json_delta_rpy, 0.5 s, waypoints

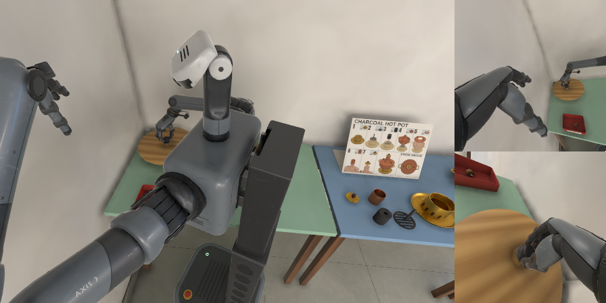R 518 -377 853, 0 0 -100, 56 83 0, 29, tips 17 23 124, 26 69 126, 6 69 125, -13 40 67. L 361 150 1381, 0 -33 -94, -77 61 -21, 96, tips 17 13 122, 29 -106 123, 6 -107 125, -18 -107 121. Base. Camera -134 415 1678, 25 -69 -68, -92 -39 5

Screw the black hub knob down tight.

{"right": {"position": {"x": -0.3, "y": -0.4, "z": -0.8}, "rotation": {"roll": -0.4, "pitch": 0.4, "yaw": -16.5}, "grip": 0.11, "thumb": {"thumb_x": 1.9, "thumb_y": 22.7, "thumb_z": -6.5}, "index": {"index_x": -1.1, "index_y": -13.9, "index_z": -4.4}, "middle": {"middle_x": 0.0, "middle_y": -9.5, "middle_z": -3.7}, "ring": {"ring_x": -0.1, "ring_y": 0.0, "ring_z": -5.5}}, "left": {"position": {"x": 0.2, "y": -0.1, "z": 0.0}, "thumb": {"thumb_x": -0.1, "thumb_y": 0.0, "thumb_z": 0.0}}}
